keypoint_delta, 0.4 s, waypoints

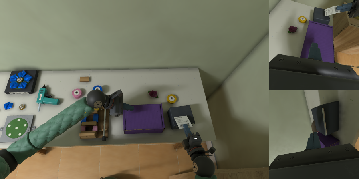R 276 874 253, -14 37 92, 5 93 -37, 0. L 3 873 352, 79 62 3, 4 0 -100, 0. Base. Camera 1786, 2 88 47, 100 -2 0

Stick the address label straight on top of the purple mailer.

R338485530519496504518504501 L498500500 B500500500
